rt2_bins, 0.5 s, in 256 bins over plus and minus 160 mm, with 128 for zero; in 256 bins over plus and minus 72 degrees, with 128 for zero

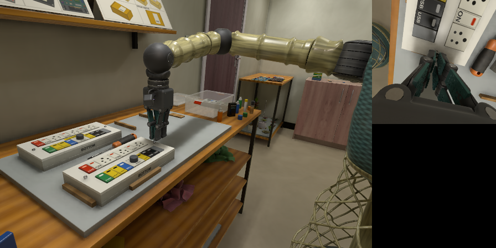R 746 -271 864, -1 0 -100, 68 -73 0, 7. Base. Camera 841 389 1138, -26 -91 -34, -97 25 5

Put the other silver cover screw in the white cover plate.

0 128 128 123 128 128 128 255 128 128 128
